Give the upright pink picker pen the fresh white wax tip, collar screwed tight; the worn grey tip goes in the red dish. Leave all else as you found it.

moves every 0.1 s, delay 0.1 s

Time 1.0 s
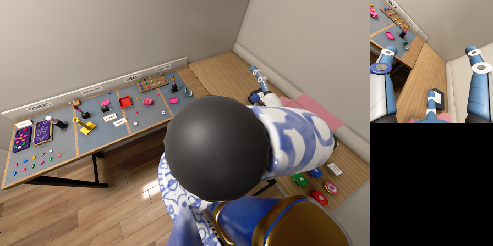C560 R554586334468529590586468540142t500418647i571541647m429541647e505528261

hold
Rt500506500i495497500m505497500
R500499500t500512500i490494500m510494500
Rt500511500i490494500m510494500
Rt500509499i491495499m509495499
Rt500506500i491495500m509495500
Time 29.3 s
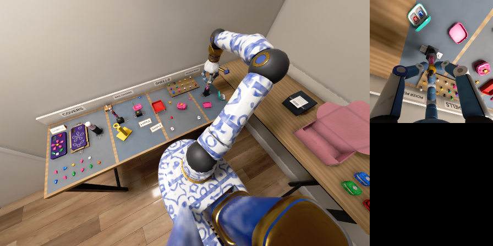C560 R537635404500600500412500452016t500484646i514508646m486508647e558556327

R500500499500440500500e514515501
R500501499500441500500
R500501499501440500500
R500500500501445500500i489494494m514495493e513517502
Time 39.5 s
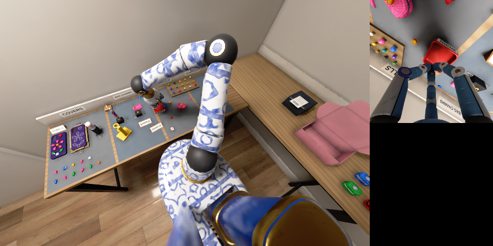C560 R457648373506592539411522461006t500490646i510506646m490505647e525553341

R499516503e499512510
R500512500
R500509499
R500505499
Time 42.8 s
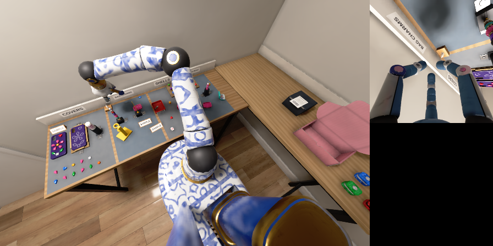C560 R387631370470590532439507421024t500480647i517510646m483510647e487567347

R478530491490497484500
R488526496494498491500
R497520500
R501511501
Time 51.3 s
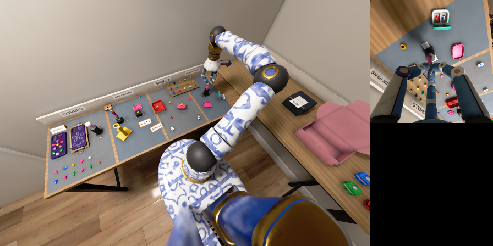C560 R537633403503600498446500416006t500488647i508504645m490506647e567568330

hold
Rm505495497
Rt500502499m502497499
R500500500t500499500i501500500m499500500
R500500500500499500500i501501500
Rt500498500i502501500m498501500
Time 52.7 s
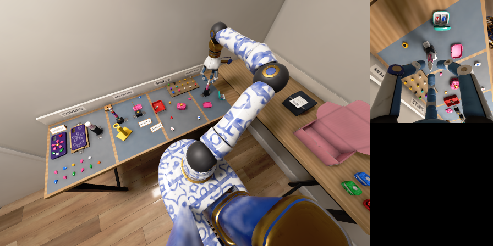C560 R537628404503600498449500414029t500477647i519511646m480511647e566567329

R506471525500500501500e483503518
R509480535501501501500e480512527
R509507535
R508533529501501500500
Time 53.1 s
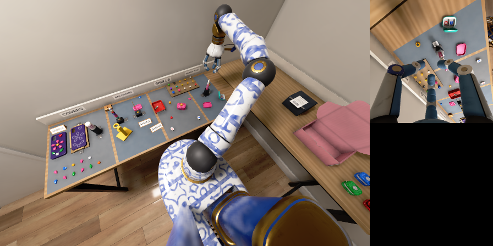C560 R540618415501600499448499415030t500477647i520511647m480511647e560568336

R507548522
R505552517501500500500
R504551514e504528511
R503547512501500500500
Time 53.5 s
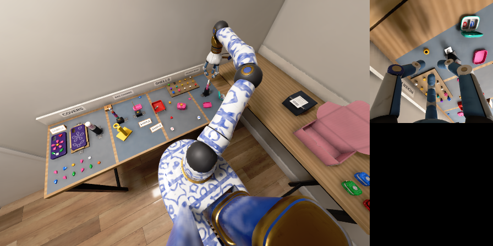C560 R542638424500600499448499415030t500477647i520511647m480511647e557578344

R502537508
R501525503
R500512501
hold
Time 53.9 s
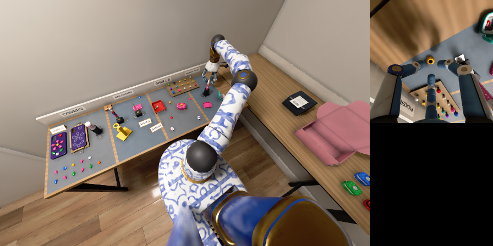C560 R543652427500600499448500415030t500477647i520512647m480511647e558587347

R500500500
hold
hold
hold
R501504500
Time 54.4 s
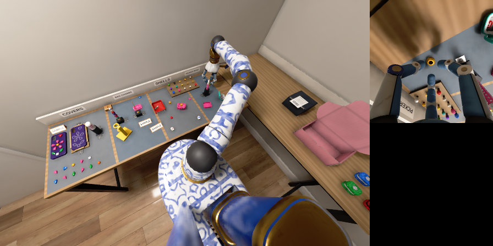C560 R543652427500600500448500415030t500477647i520512647m480511647e558587347

R502509501
R502513501
R500514500
R500513500
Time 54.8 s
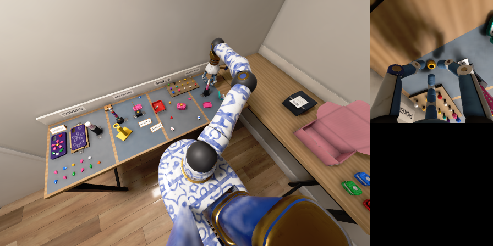C560 R544656427500600500448500415030t500477647i520512647m480511647e559588348

R500511500
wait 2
R500503500
hold
Rt500503500i497499500m502499500
R500501500t500505500i495498500m504498500
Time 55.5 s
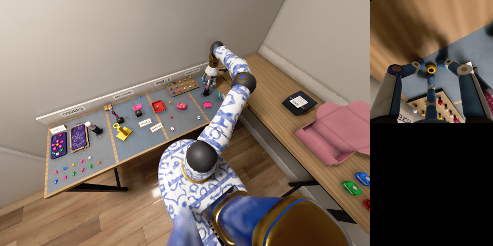C560 R544659427500600500448500415030t500477647i520511647m480511646e559590348

R500500500
R500499500t500505500i495497500m504498500
Rt500505500i496497500m504498500
Rt500505500i495497500m504498500
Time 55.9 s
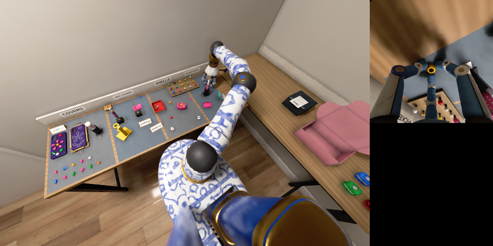C560 R544659427500600500448500415020t500482647i515509647m484509647e559590348

Rt500501499i498499499m502499499
Rt500504497i493496496m506496496
Rt500505497i492496495m508495495
Ri493496496m507496497
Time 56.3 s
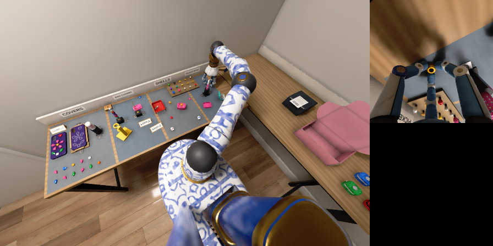C560 R544659427500600500448500415017t500484646i514508647m485508646e559590348

R500500500500499500500
Rm507497497
R499499500
R499495500
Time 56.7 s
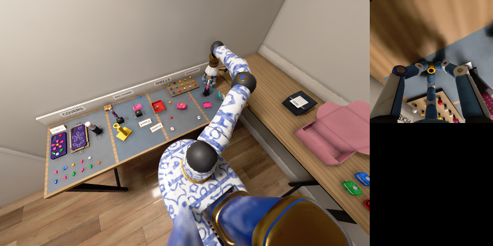C560 R544659427500600500448500414017t500484646i514508646m485508647e559590348

R500490499
R500482498501498500500e502494498
R499473496501495500500
R497460491500490500500
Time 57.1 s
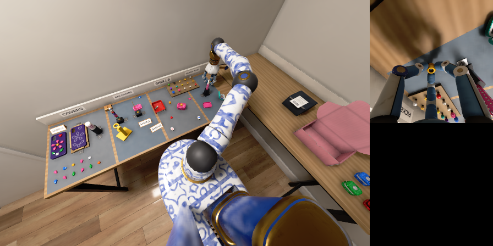C560 R543653427500600500450501413017t500484646i514508646m485508646e559588347

R495450485499484500500
R494446481499478501500e504475485
R493449477500474501500e507477483
R491460470500466500500e512479478
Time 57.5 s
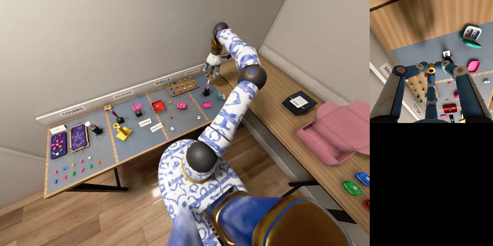C560 R541633420500600500474500403017t500484646i514508646m485508646e560578342

R489473464500460500500e517484476
R490488467499462501500
R492500473499469501500
R495504484499481500500
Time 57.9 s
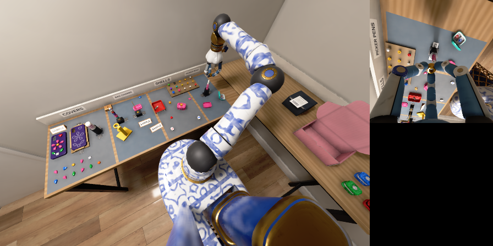C560 R537624406500600501527501404017t500484646i514508646m485508646e567571332

hold
hold
hold
hold
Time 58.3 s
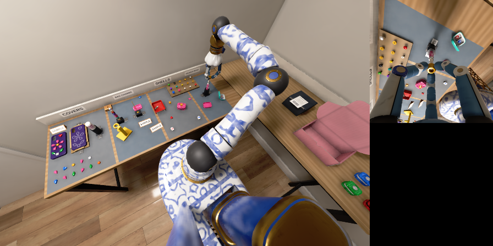C560 R536624404501600500537500407017t500484646i514508646m485508646e569571330

hold
R500501499
hold
hold
hold
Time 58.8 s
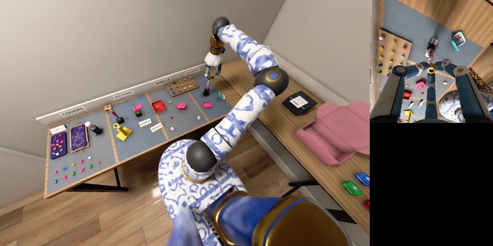C560 R536625403500600500537500407017t500484646i514508646m485508646e569571330

R500503500
R500507501
R500510501
R500512500500500501500
R500513500
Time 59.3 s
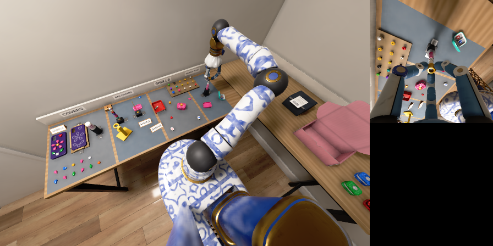C560 R536627404500600500537500407017t500484646i514508646m485508646e570572330

R500513500
R499511500
R500508500
R500506500
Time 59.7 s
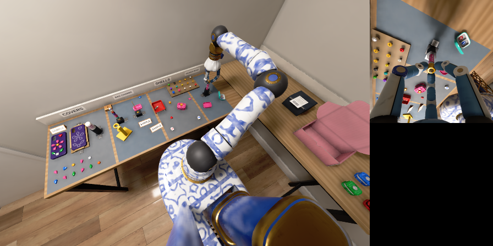C560 R536633404500600500537500407017t500484646i514508646m485508646e571574330

R500504500500504500500
R500502500500524500500e499498499
R500501500500546500500
R500501500499558500500i493498497e494487497
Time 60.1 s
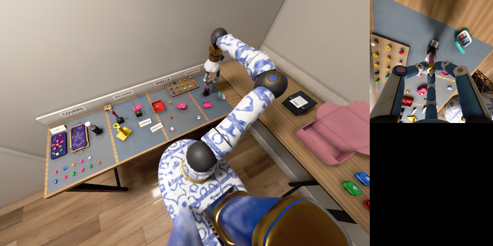C560 R536634404500600500524500403017t500484646i514507646m485508646e571574330

R500501500499560500500
R500501500499561500500e492486497
R500501499499561500500
R500501500499560500500e490485497
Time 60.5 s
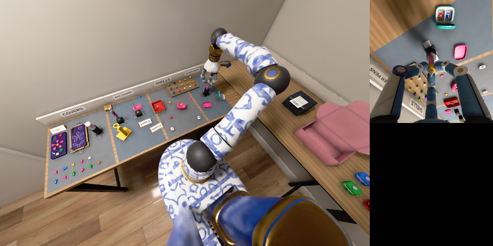C560 R536635404500600500441500419017t500484646i514508646m486508646e568568329

R500500500499560500500
R500500500499561500500e489486498
R500501500500560500500
R500501500500560500500
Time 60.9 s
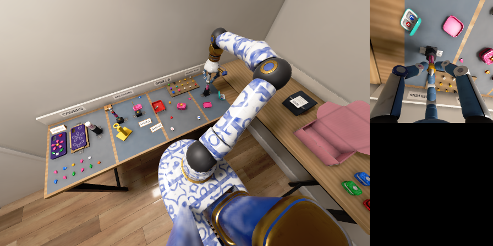C560 R536635404500600500400500495017t500484646i514508646m485508646e563561328

R500500500499560500500e487487499
R500500500499560500500
R500500500500560500500
R500500500500561500500e485489499
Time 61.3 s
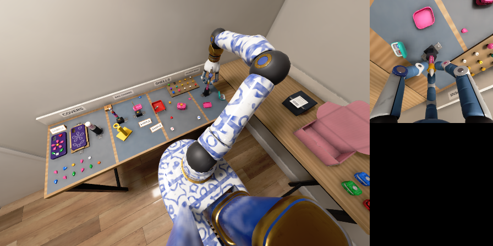C560 R536635403500600500433500574017t500484646i514508646m486508646e557555327

R501500501500561500500
R501500501500560501500
R500500500500560501500e486491501
R500500500499560500500
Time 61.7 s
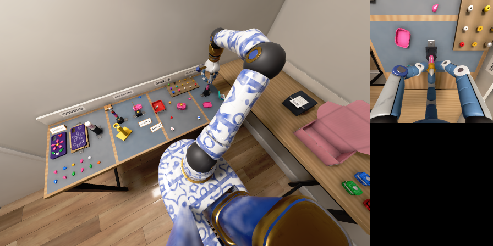C560 R536635404500600500515500599017t500484646i515508646m486508646e550550327

R500500501499560500500
R500500501500560500500e486493501
R501500500500560500500
R501501500500560500500
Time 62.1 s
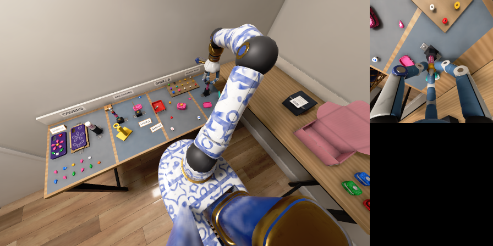C560 R536635404500600500587500550017t500484646i514508646m486508646e544547327

R500500500500560500500e486495501
R500500500500560500500
R501500500500560500500
R500500500500560500500e488497502
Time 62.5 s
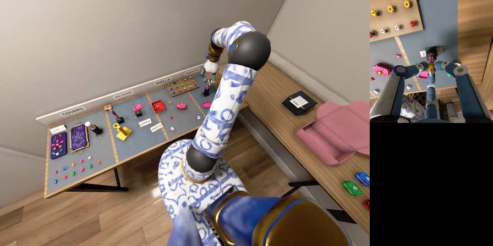C560 R536635403500600500593500464017t500484646i514508646m485508646e538545327

R500500500500558500500
R501500500500550500500
R500500500500541500500
R500501500499537500500e482499504
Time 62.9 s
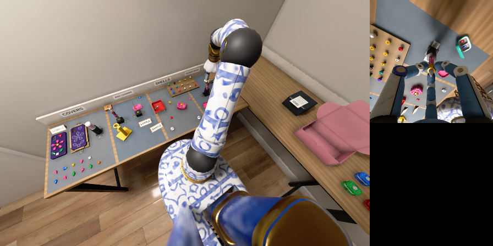C560 R536635403500600500537500407017t500484646i514508646m485508646e532543328

R500500500500526500500
hold
R501500500500502500500
hold
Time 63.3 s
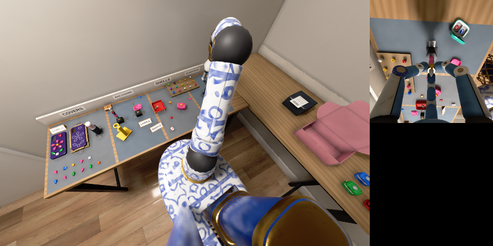C560 R536635403500600501500501400017t500484646i514508646m485508646e527543329

hold
hold
hold
Rt500503499i495499499m505497498
R500500500500499500500t500501500i499500500m501499500
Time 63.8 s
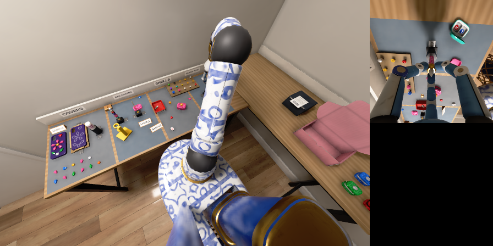C560 R536635404500600500500500400017t500484646i514508646m485508646e527543329

R500500500500496500500t500499500i501500500m499500500
R500500500500489500500t500498500i501501500m499501500
R500501500500471500500t500498500i502501500m498501500
R500501500500452500500t500497500i502501500m498502500
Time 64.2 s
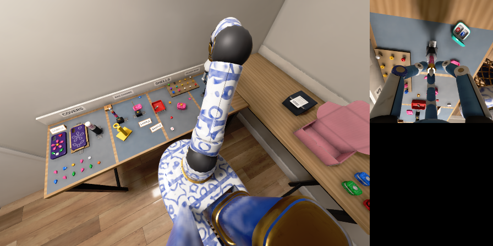C560 R537635403500600500513500401020t500482646i515509647m483509647e527543329

R500500500500442500500i503501500
R500499500500440500500t500497500
R500500500500441500500i502501500m499501500
R500500500500441500500
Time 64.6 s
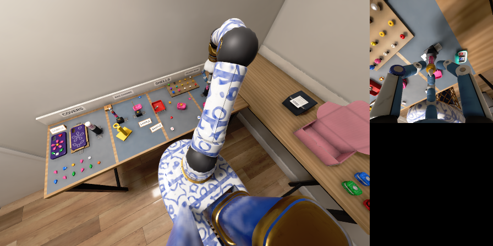C560 R536635404500600500582500443026t500479647i518510647m482510647e531543328

R500500500501441500500e515502498
R500500500501441500500
R500500500500441500500
R500500500500441500500e514505499
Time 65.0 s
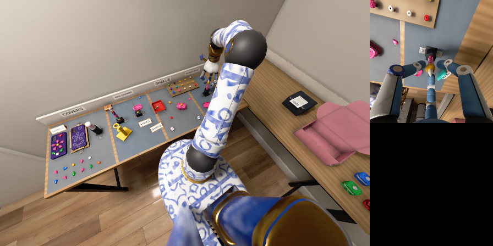C560 R536635404500600500596500527027t500478647i519511647m481511647e536544328

R500500500500441500500
R500500500500440500500
R500500500500440500500e516506499
R500500500500441500500
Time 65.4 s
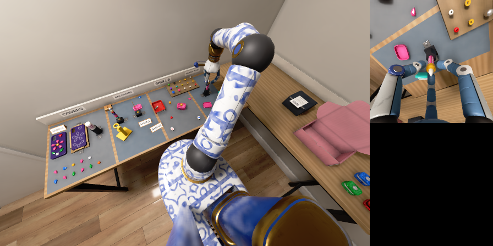C560 R536635404500600500540500592027t500478647i519511647m481511647e542546327

R500500500500441500500
R499500500500441500500e516509499
R500500500501441500500
R501500500501441500500
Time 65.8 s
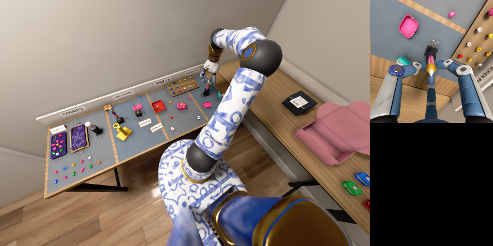C560 R536635404500600500455500589027t500478647i519511647m481511647e548549327

R500500500500441500500e516511501
R500500500500441500500
R500500500500441500500e516513501
R499500499500441500500
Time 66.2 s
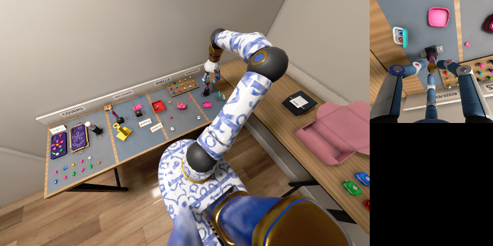C560 R536635404500600500403500522027t500478647i519511647m481511647e555554327

R500500500501441500500
R500501500501441500500e515515501
R500500500501440500500
R500500500500440500500
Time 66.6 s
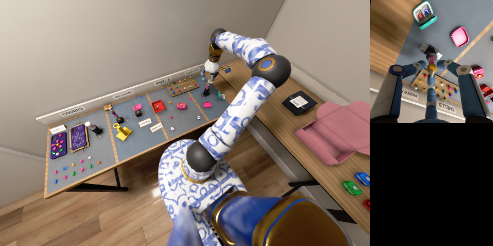C560 R536635404500600500420500440027t500478647i519511647m481511647e561559328

R500500499500441499500e512515503
R499501500501441500500
R500501500501440500500
R500500500501444500500e510517503
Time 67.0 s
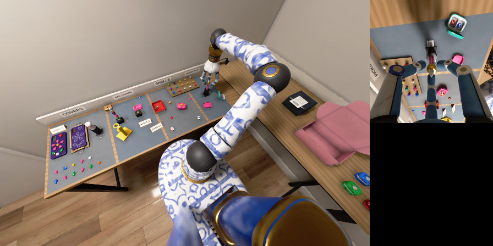C560 R536635404500600500496500400027t500478647i519511647m481511647e566566329

R500500500500465500500
hold
R500500500500498500500
hold
